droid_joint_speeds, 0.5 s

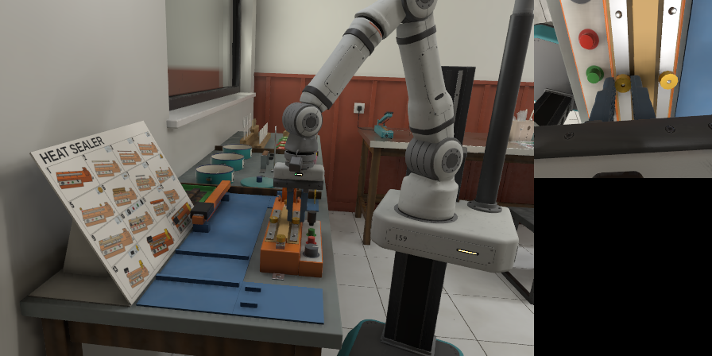R joints 39 17 125 0 38 119, 377 -259 879, 0 0 -100, 37 -93 0, 17. Torso joints 428. Base. Camera 1154 49 1201, -86 -43 -27, -45 89 3

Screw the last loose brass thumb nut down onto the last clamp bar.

[0.00, 0.00, 0.00, -0.01, 0.00, 1.50, 1.00, 0.000, 0.000, 0.000, 0.000]
